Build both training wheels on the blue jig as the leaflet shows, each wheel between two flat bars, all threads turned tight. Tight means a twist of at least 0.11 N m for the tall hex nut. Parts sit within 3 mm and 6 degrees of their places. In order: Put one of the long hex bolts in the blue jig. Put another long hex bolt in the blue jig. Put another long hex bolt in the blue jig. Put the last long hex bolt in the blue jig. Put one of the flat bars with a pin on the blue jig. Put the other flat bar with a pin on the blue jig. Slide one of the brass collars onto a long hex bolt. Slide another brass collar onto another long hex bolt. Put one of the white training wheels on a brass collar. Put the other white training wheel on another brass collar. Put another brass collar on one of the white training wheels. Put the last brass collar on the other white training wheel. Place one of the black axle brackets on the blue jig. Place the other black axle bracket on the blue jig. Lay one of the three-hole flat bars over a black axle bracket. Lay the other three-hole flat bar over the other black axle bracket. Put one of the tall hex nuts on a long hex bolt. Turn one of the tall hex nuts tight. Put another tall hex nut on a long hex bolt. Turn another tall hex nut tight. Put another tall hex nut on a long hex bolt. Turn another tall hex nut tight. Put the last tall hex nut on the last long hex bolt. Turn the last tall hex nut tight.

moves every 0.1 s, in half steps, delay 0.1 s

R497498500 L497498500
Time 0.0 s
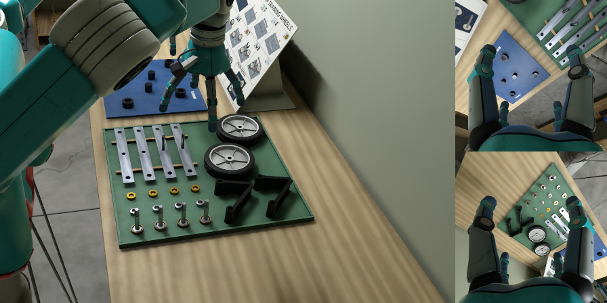C538 R497626445500600500473500596126t500427623i572500623m500572623r428500623e468566379 L471644548500600500526500404126t500573623i573500623m500427623r427500623e403603568

B499500496
B495500485
R497496500 B489500469
R495494496 L496494495 B484500454
B481499442
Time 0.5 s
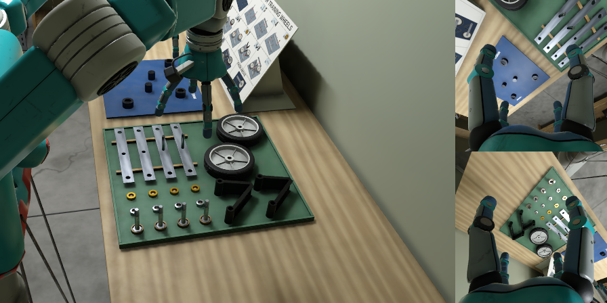C538 R494626439500600500478500598126t500427623i572500623m500572623r428500623e464566376 L475644543500600500521500402126t500573623i573500623m500427623r427500623e406603568

R499498496 B478497432
L504500499 B476497422
B475496413
B476494411
B477492411
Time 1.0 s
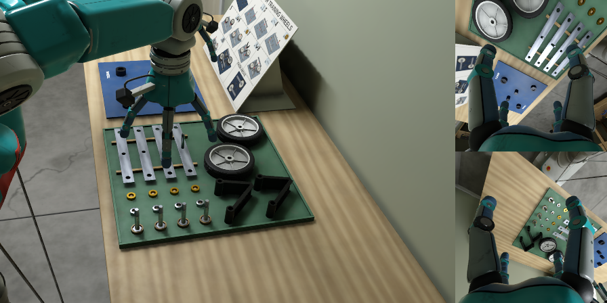C538 R482626418500600500498500600126t500427623i572500623m500572623r428500623e441566362 L484644523500600500501500400126t500573623i573500623m500427623r427500623e422603561

B481490416
B486489428
B491487444
B497486462
L498498501
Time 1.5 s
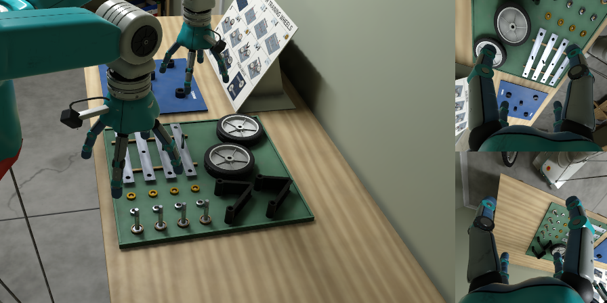C538 R470626400500600500516500599126t500427623i572500623m500572623r428500623e418566352 L491644503500600500483500401126t500573623i573500623m500427623r427500623e437603552

R503498500 L500498500
R499498506 L496496505
hold
R496496501
R500498497
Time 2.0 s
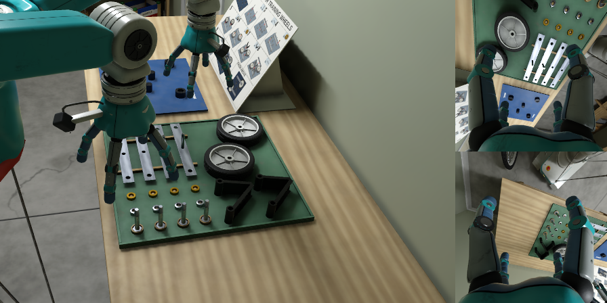C538 R469626398500600500518500598126t500427623i572500623m500572623r428500623e415566351 L493644500500600500480500402126t500573623i573500623m500427623r427500623e441603550

hold
hold
hold
R497498482 L495484494500496500500t500497500i496500500m500503500r504500500 B500500500
R496498461500498500500 L491474482500490500500t500488500i488500500m500512500r512500500
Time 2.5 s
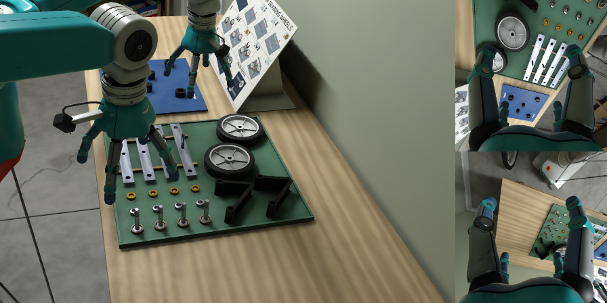C538 R470626397500600500518500598126t500427623i572500623m500572623r428500623e415566351 L493644500500600500481500402126t500573623i573500623m500427623r427500623e441603549

R490496433500496500500 L478474457500478500500t500488500i488500500m500512500r512500500
R491496414500496500500 L471484434500464500500t500490500i489500500m500511500r511500500
R493498398500496500500 L465494416500452500500t500493500i489500500m500511500r511500500
R491498387500494500500 L457496405500444500500t500494500i489500500m500511500r511500500
R488496394500494500500 L452496399500440500500t500495500i489500500m500511500r511500500
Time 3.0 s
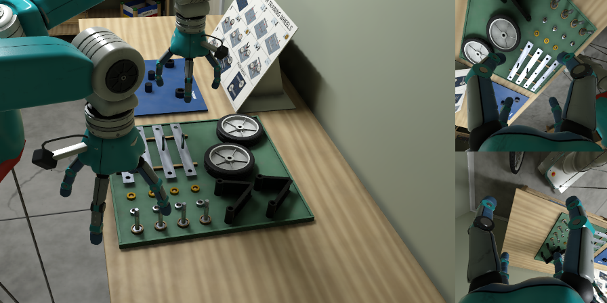C538 R468626376500600500515500599126t500427623i572500623m500572623r428500623e409566337 L486640485500600500511500401100t500558624i556500624m500444624r444500624e445601544

R489498408500496500500 L453498398500440500500t500495500i489500500m500511500r511500500e533482443
R493498433498496501500 L456504401500440500500t500493500i489500500m500511500r511500500e531478437
R495498456 L456512401500442500500t500492500i488500500m500511500r512500500
R496496478 L457526405500444500500t500491500i488500500m500512500r512500500
L459542411500448500500t500491500i488500500m500512500r512500500
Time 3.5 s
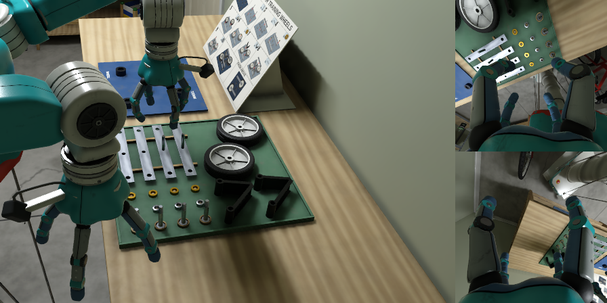C538 R466626357500600500512500599126t500427623i572500623m500572623r428500623e403569323 L475642457500600501560500420075t500548624i540500624m500459624r460500624e454596528

L467554425499456498500t500491500i487500500m500513500r513500500
L473566440499464498500t500488500i487500500m500513500r513500500
L479574456498472501500t500487500i494500500m500506500r506500500
R497496500 L485580466498480501500t500487499i494500499m500506499r506500499
L489584478499488498500t500492499i497500499m500503499r503500499
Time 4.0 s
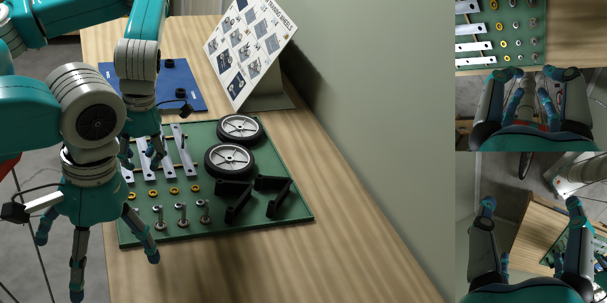C538 R466626357500600500512500599126t500427623i572500623m500572623r428500623e403569322 L468660441500600500584500446043t500531624i525500624m500475624r475500624e461600513

L492582486499492498500t500492497i484500494m500516494r516500494e513536480
L494570492t500497500i498500500m500502500r502500500
L496554498500498500500t500494498i492500497m500508497r508500497
L497530500t500484494i482500490m500518490r518500490
Lt500500501i502500501m500499501r498500501
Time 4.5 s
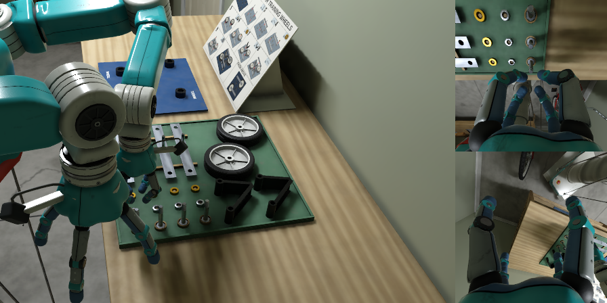C538 R466626356500600500512500599126t500427623i572500623m500572623r428500623e403569322 L466679438500600500587500450024t500521622i516500621m500484621r484500621e464610509

Lt500503503i509500504m500492504r491500504
L498496501t500508504
R498498501 Lm500492503
hold
hold
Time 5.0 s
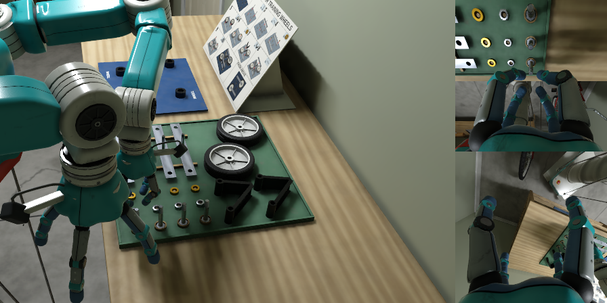C538 R466626357500600500512500599126t500427623i572500623m500572623r428500623e403569322 L466679438500600500587500450029t500522623i521500623m500480623r479500623e464611508

hold
hold
hold
R496494501 L498494501
hold
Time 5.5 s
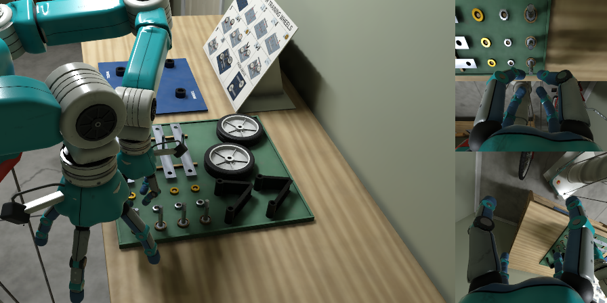C538 R466626357500600500512500599126t500427623i572500623m500572623r428500623e403569322 L466679438500600500587500450029t500522623i521500623m500479623r479500623e464611509

hold
hold
L497498500
L497500500
L496514501
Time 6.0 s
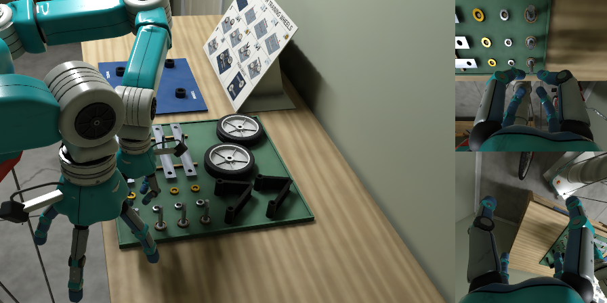C538 R466626357500600500512500599126t500427623i572500623m500572623r428500623e403569322 L466679438500600500587500450030t500522623i521500623m500479623r479500623e464610509

L497530502
L497542502
L498542501
L498532501
L498522501
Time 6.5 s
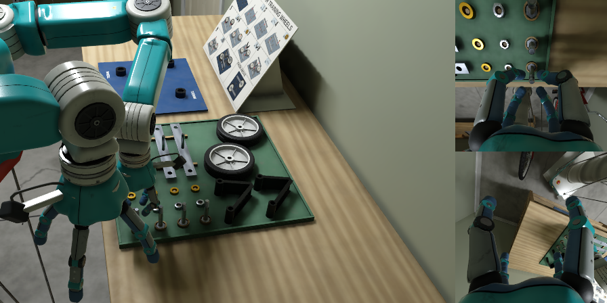C538 R466626357500600500512500599126t500427623i572500623m500572623r428500623e403569322 L466688438500600500587500450030t500522623i521500623m500479623r479500623e465615508

L498512501
hold
hold
L497496500t500496500i495500500m500504500r505500500
Lt500495500m500505500
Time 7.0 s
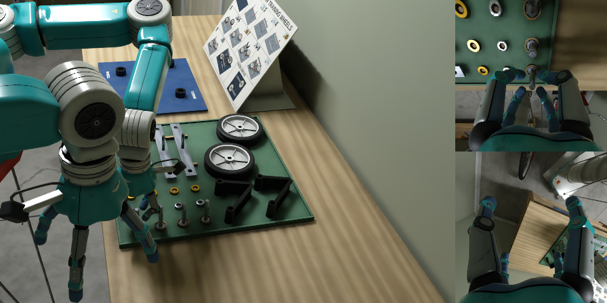C538 R466626357500600500512500599126t500427623i572500623m500572623r428500623e403569322 L466691438500600500587500450029t500522623i521500623m500479623r479500623e465617508

Li494500500m500505500r506500500
Lt500495500i494500500m500506500r506500500
Lt500495500i494500500m500506500r506500500
Lt500495500i494500500m500506500r506500500
Lt500495500i494500499m500506499r506500499
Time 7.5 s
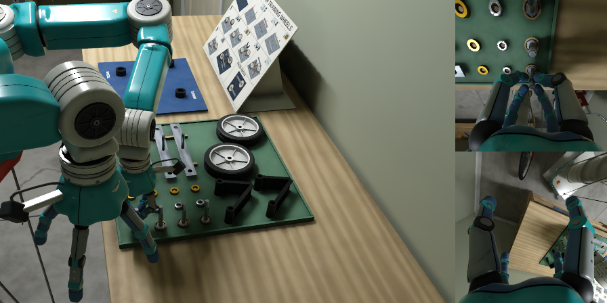C538 R466626357500600500512500599126t500427623i572500623m500572623r428500623e403569322 L466690438500600500587500450014t500514623i513500624m500486624r487500624e465617508

Lt500495500i494500499m500506499r506500499
Lt500495500i494500500m500506500r506500500
Lt500499499i497500499m500502499r503500499
Lt500496497i492500495m500506496r508500495
Lt500492495i488500492m500511493r513500492
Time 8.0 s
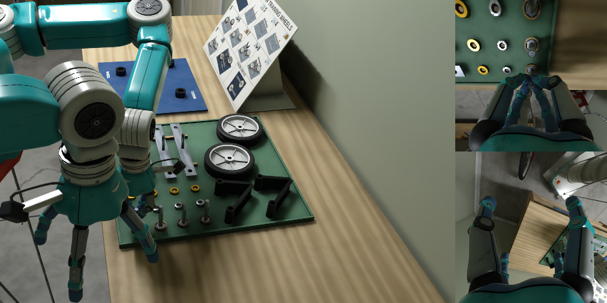C538 R466626357500600500512500599126t500427623i572500623m500572623r428500623e403568322 L466690438500600500587500450007t500511624i510500625m500491624r490500625e465617508

Lt500490494i486500491m500513492r515500491
Lt500491495m500512493r514500492
hold
hold
L498484501
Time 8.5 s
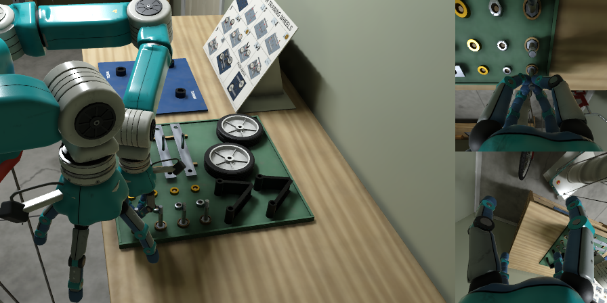C538 R466626357500600500512500599126t500427623i572500623m500572623r428500623e403569322 L466691438500600500587500450005t500510623i509500623m500492623r491500623e465617508

L498468501
L500450500
L500438500
L498428504
L495430514
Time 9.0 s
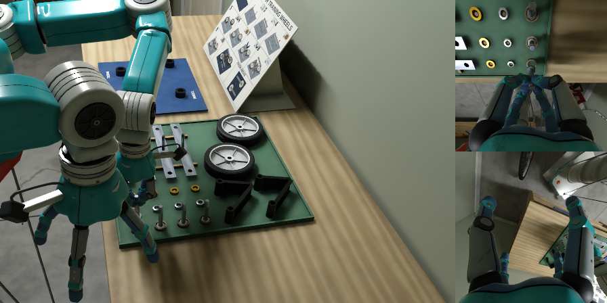C538 R466626357500600500512500599126t500427623i572500623m500572623r428500623e403569322 L466680438500600500587500450005t500510623i509500623m500492623r491500623e464612509

L488438541
L483450570
L479462593e463472590
L477472602e453478600
L475480606e444486602
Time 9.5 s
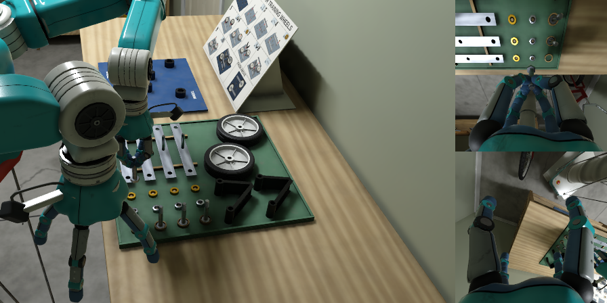C538 R466626357500600500512500599126t500427623i572500623m500572623r428500623e403569322 L463667455500600500587499450005t500510623i509500623m500492622r491500623e459604523

L476486608e434490602
L476490608
L475492606
L475494606
L476494608i488501493m500511494r514501491
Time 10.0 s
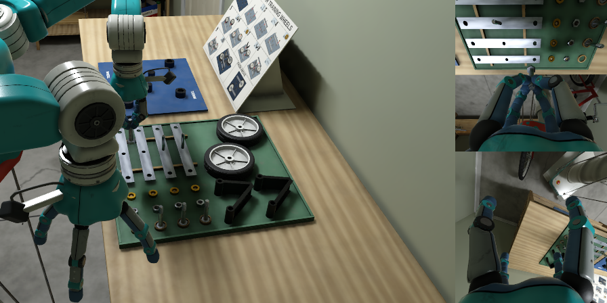C538 R466626357500600500512500599126t500427623i572500623m500572623r428500623e403569322 L456664483500600500587499450005t500510623i509500623m500492622r491500623e440601550

L476496608
L476496608
L476498608
L476498608501502502500
L476496605
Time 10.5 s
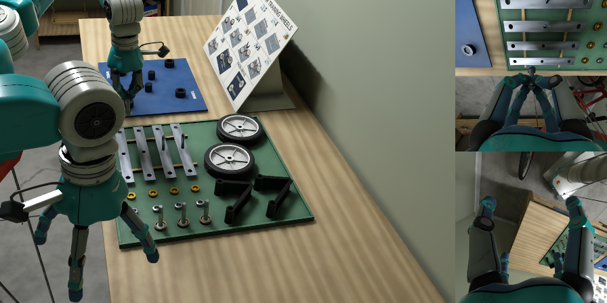C538 R466625357500600500512500599126t500427623i572500623m500572623r428500623e403569322 L450664512500600500587500450005t500510623i509500623m500492623r491500623e409601568

L477496607e392502513
L476498608i487501493r514501492
L475498606
L476498608i487501493r514501492
L477496607i487501492r514501492
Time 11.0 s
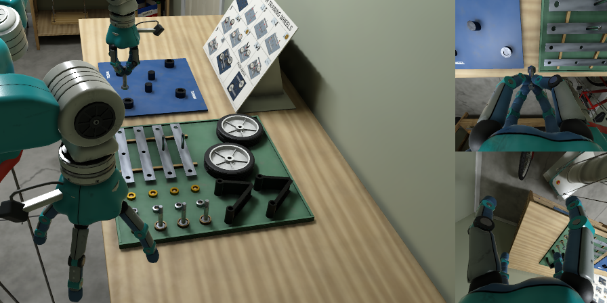C538 R466625357500600500512500599126t500427623i572500623m500572623r428500623e403569322 L444664541500600499586500450005t500510623i509500623m500492623r491500623e381601570

L477496607i487501492r514501492
L476498608i487501492r514501492e457508492
L475498606i487501493r514501492
L476500605i487501493r514501492
L476504608i487502493r514502492
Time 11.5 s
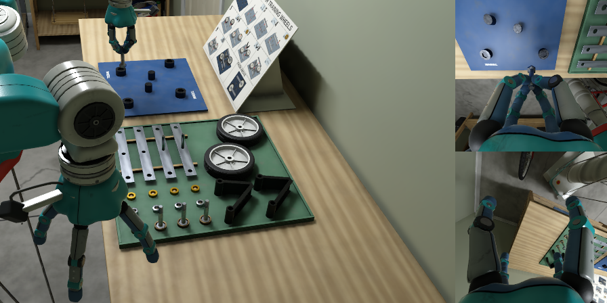C538 R466625357500600500512500599126t500427623i572500623m500572623r428500623e403569322 L438664570500600499586500450005t500510623i509500623m500492623r491500623e367601568

L476510605i487502493r514502492e493508500
L478516601i487502493r514502492
L481526592i487502493r514502492
L483540578i487502493r514502492
L484552559i487502493r513502492
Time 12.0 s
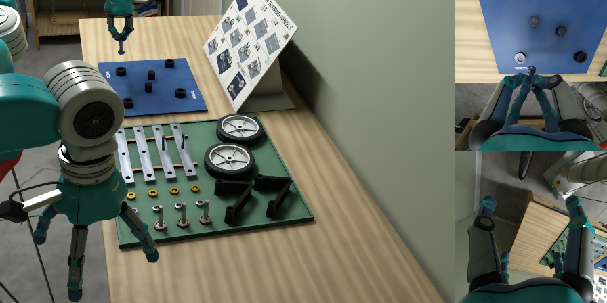C538 R466625357500600500512500599126t500427623i572500623m500572623r428500623e403569322 L433669596500600499586500450005t500510623i509500623m500492623r491500623e367602568

L491550534i487502492r513502492
L495542514i487502492r513502492
L500522503i487502492r513502492
L500506500i487502493r514502492
Li488502493r514502492
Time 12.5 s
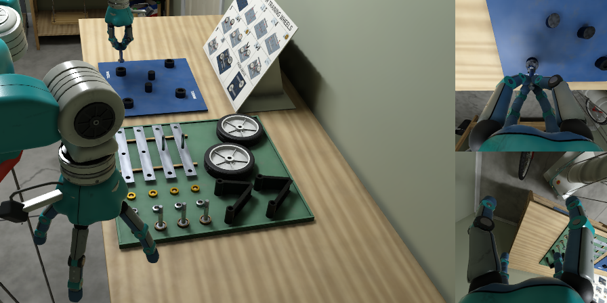C538 R466625357500600500512500599126t500427623i572500623m500572623r428500623e403569322 L431680603500600500586500449005t500510623i509500623m500492622r491500623e371604570

Li488502493r514502492
Li487502493r514502492
Li487502493r514502492
Li487502493r514502492
Lt500491495i487502493r514502493
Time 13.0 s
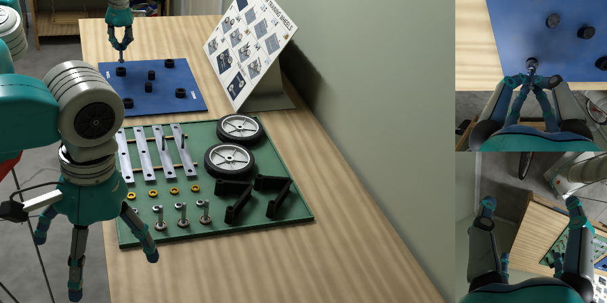C538 R466625357500600500512500599126t500427623i572500623m500572623r428500623e403569322 L431680603500600500586500450005t500510623i509500623m500492623r491500623e371604570

Li487502493r514502493
Li487502493r514502492
Li487502493r514502492
L497508500i487502493r514502492e496508501
L496518498500502497500i487502492r514502492
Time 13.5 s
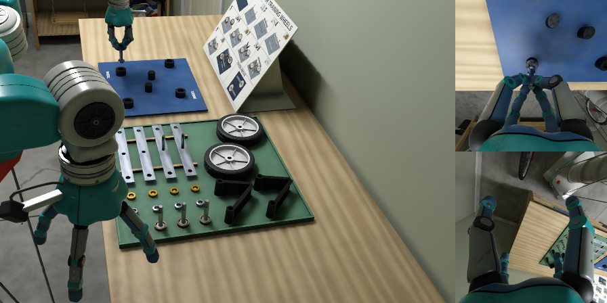C538 R466625357500600500512500599126t500427623i572500623m500572623r428500623e403569322 L431680603500600500586500450005t500510623i509500623m500492623r491500623e371604570

L498520497i487502492r514502492
L496518498502500499500i487502492r514502492
L497514500i487502493r514502492
L498512501i487502493r514502492
L500510500i487502493r514502492
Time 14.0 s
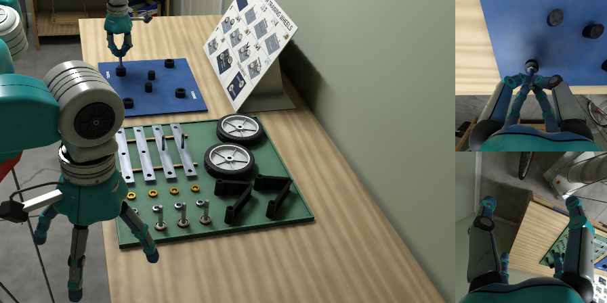C538 R466625357500600500512500599126t500427623i572500623m500572623r428500623e403569322 L431686602501600501586500449005t500510623i509500623m500492623r491500623e371605570

L500508500i487502493m500510494r514502492
L500504500i487502493r514502492
Li487502493r514502492
Li487502493r514502492
Li487502493r514502492
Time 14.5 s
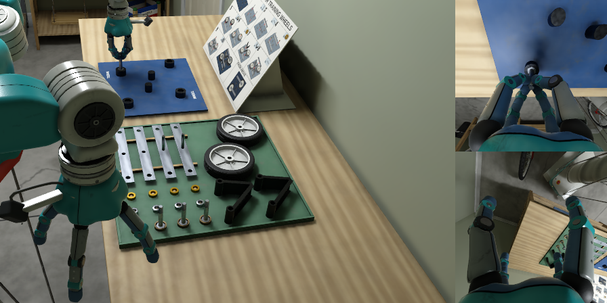C538 R466625357500600500512500599126t500427623i572500623m500572623r428500623e403569322 L431688602501600501586499449005t500510623i509500623m500492622r491500623e372605570

Lt500493496i490502494m500508496r511502494
Lt500498499i497501498m500503499r504501498
Lt500501500i501500500m500499500r499500500
Lt500502500i502500500m500498500r498500500
Lt500503500i503500500m500497500r497500500
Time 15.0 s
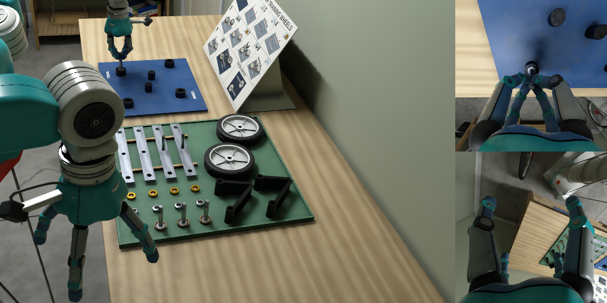C538 R466625357500600500512500599126t500427623i572500623m500572623r428500623e403569322 L431688602501600501586499449008t500512623i511500623m500490623r490500624e372605570

Lt500504500i504500500m500496500r496500500
Lt500508500i509500500m500491500r490500500
Lm500491500
hold
Lr497500500
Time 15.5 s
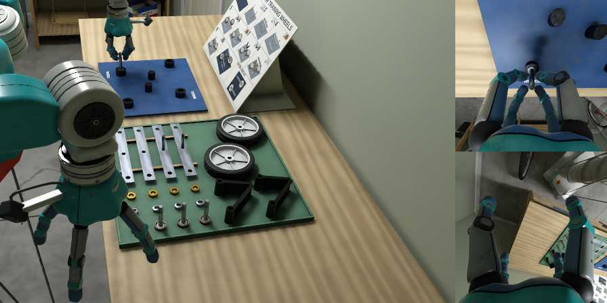C538 R466625357500600500512500599126t500427623i572500623m500572623r428500623e403569322 L431688602501600501586499449024t500520623i518500623m500482623r481500623e372605570

hold
Li501500500
hold
hold
L499480498
